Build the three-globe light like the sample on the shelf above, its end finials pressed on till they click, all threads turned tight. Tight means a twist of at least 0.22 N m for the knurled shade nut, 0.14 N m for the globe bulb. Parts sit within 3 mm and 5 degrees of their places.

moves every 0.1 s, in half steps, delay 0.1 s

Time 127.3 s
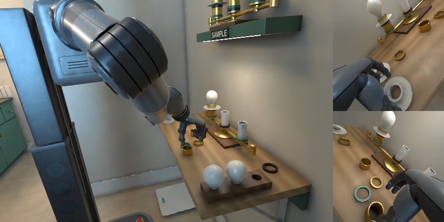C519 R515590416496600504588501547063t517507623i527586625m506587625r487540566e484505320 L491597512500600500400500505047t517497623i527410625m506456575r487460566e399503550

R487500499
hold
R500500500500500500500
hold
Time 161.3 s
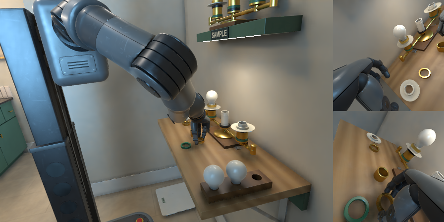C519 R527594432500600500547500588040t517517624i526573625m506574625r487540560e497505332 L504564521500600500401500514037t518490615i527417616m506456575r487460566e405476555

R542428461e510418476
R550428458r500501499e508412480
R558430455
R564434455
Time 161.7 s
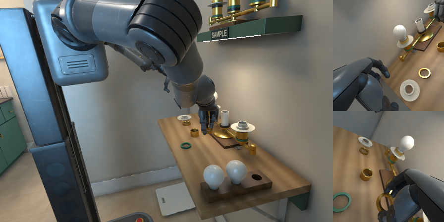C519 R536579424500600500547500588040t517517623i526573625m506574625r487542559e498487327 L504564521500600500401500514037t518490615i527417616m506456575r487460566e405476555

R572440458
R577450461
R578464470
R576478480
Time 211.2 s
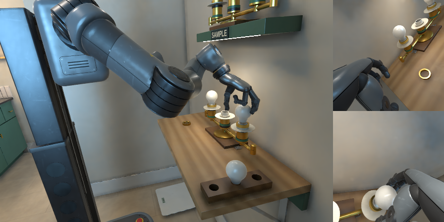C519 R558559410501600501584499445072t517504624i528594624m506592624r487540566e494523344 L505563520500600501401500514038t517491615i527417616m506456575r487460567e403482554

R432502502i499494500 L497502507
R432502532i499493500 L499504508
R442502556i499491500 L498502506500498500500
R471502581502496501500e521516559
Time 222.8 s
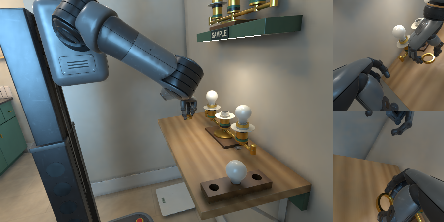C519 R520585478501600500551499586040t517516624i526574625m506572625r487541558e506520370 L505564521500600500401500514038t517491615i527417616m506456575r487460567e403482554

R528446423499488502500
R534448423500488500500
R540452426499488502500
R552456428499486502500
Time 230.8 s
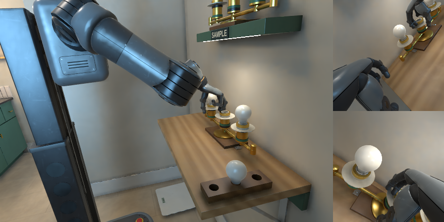C519 R549573454500600501599500514058t517509623i527585624m506583625r487540567e504521361 L504564522500600500401500514038t517491615i527417616m506456575r487460567e402482554

R535502432
R513504421 L503498493
R497502425m500494499
R475502440m500495499
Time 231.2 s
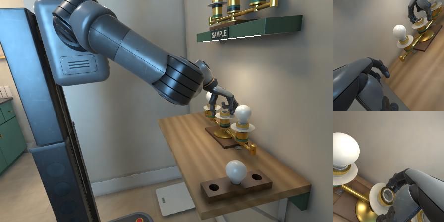C519 R554573442501600501599499513064t517509623i528592624m506587625r487540567e503519353 L505564521500600500401500514038t517491615i527417616m506456575r487460567e403482554

R452500465i499492501m500498500e482494460 L495500502
R468500478i499491500 L494500504
R511500483i499491500 L496500505
R547500502m500501500 L498500504
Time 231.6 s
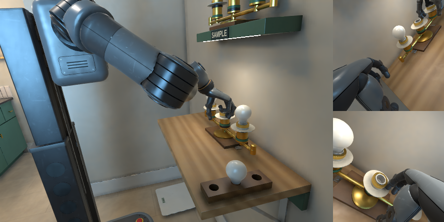C519 R550573433501600500599499512059t517509623i527583624m506585624r487540567e499517343 L504564521500600500401500514038t517491615i527417616m506456575r487460567e403482554

R558500537i500501500
R539500557i500503500
R508500558
R493500538 L500500500
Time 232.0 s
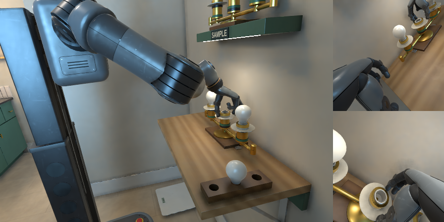C519 R559573444500600500599500512060t517509623i527584624m506586624r487540567e503518354 L505564521500600501401500514038t517491615i527417616m506456575r487460567e402482554

R495498513
L500498496
hold
hold
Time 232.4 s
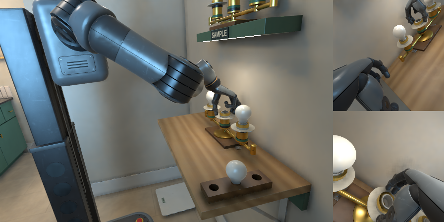C519 R558573445501600500599499512060t517509623i527585624m506586624r487540567e503519356 L505564521500600501401500514038t517491615i527417616m506456575r487460567e402482554

hold
R497500501500462500500t500498500i500503500m500502500e505474472
R497500501500422500500
R499500497500408500500
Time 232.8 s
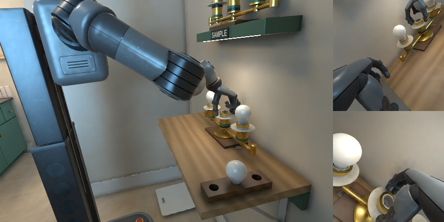C519 R558573446501600500592500540063t517508623i527587624m506587624r487540567e504514351 L505564521500600500401500514038t517491615i527417616m506456575r487460567e403482554

R499500497502408501500
R500500500501412503500
R499498502500414500500
R500498500500422500500
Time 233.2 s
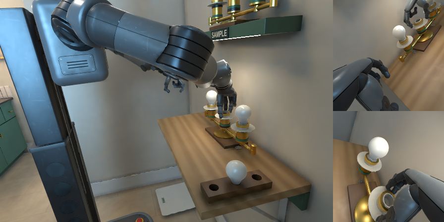C519 R557574445500600499554501584064t517507623i527587624m506587624r487540567e507505346 L505564521500600501401500514038t517491615i527417616m506456575r487460567e403482554

R503498499502430501500
R501496498502438501500
R497496501502462501500
R499498502
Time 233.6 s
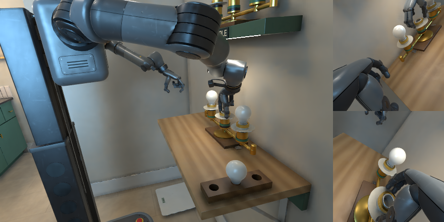C519 R558573445501600500507500600064t517507623i527587624m506587624r487540567e512495351 L505564521500600501401500514038t517491615i527417616m506456575r487460567e403482554

hold
hold
Rt500505500i500496500m500497500
R500498500t500510500i499490500m500491500
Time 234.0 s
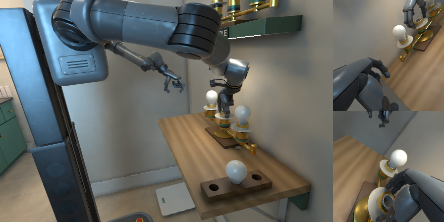C519 R557573446501600500505500600064t517507623i527587624m506587624r487540567e513495352 L505564521500600500401500514038t517491615i527417616m506456575r487460567e403482554

Rt500513500i499487500m500488500
R500500500t500512500i499488500m500488500
Rt500499500i500500501m500499500
R500502500500504500500t501508499i500498500m500499499r500500499
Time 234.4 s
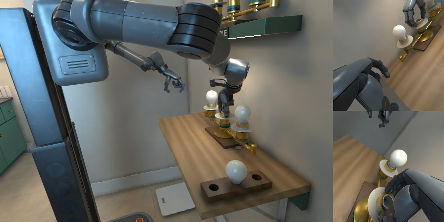C519 R557573446501600500505500600041t517517623i526575625m506576625r487540567e513495352 L505564521500600501401500514038t517491615i527417616m506456575r487460567e403482554

R501502498500530500500t502522495i499491498m500493497r500500497
R500502500500554500500t503535490i499484496m500485495e487514475
R497500503500564500500t503532491r500500497e470556472
R498498504500576500500t504534489i498481495m500483495r500500497e456592480
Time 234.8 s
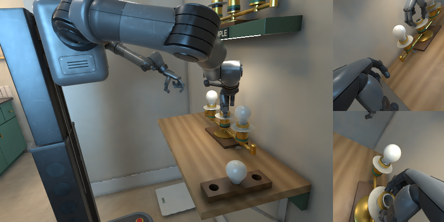C519 R557573445500600499532500595038t516520623i526575624m506575623r487540564e511496349 L505564521500600500401500514038t517491615i527417616m506456575r487460567e403482554

R501498503500588500500i498481496r500500497
R502498501501596498500t506534489r500500497
R502498501501602498500r500500497
R502498501501606498500
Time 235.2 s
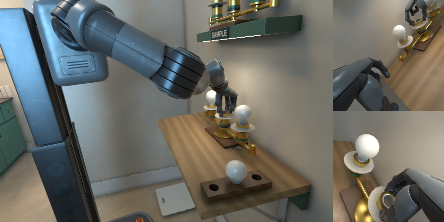C519 R557573445500600500584500554038t516520623i526575625m506575624r487540560e503514348 L505564521500600500401500514038t517491615i527417616m506456575r487460567e403482554

R503498499499606497500r500501498
R503498497498606499500e493542590
R502498494498606499500e502522594
R499496491498580499500t508534489i499484496m500482495r500501499
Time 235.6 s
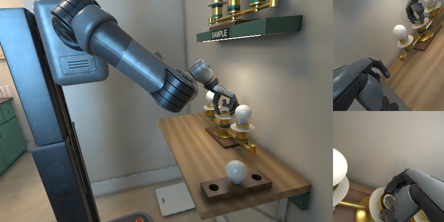C519 R558574447500600501598500478037t513521623i526572625m506576624r487541558e500526363 L505564522500600500401500514038t517491615i527417616m506456575r487460567e402482554

R497496486496538500500
R497496486497512501500 L499496493
R496498488t511533489i499486496m500482494r500501499 L499496493
Rt510531491i499487497m500484495
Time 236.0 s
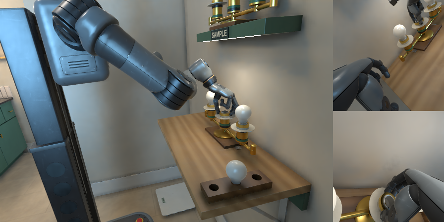C519 R558573446501600501589500455037t513520623i526573625m506576624r487542557e500528373 L505564521500600500401500514038t517491615i527417616m506456575r487460567e402482554

R498492490t505515497i499493499m500492498
R498482490t499500500i500499500m500501500r500499501
R488468488t499499500i500500499 L496498498
R471452486500506500500t498499499i500500499m500503500
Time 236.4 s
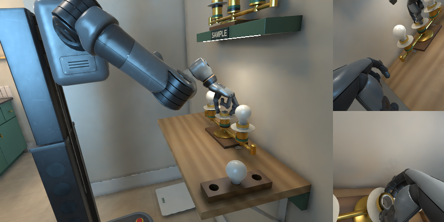C519 R558571445501600500589499454039t514519623i526574625m506575624r487542557e500528372 L505564521500600500401500514038t517491615i527417616m506456575r487460567e403482554

R451454473499506502500t500494500i500504500m500505500r500500502e496502474
R437460459499506502500t502490500i501510501m500510500r500499505e487508458 L497500501
R436468441499506502500t503487500i501514500m500514500r500499505e478512443 L499500502
R445476425499508502500t503485500i502517500m500517500r500499506e480500429
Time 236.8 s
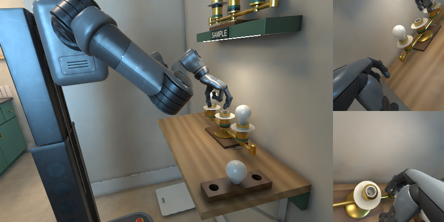C519 R545561436501600501586499449057t514511623i527582625m506585624r487541562e497529363 L505564521500600500401500514038t517491615i527417616m506456575r487460567e403482554

R455488410499508502500t502488500m500512500r500500504e486480414
R467500402499506502500m500505500r500500503e477478406
R481508399499506502500m500499500r500500502e462482408 L501500498
R489514398499508502500e455478410
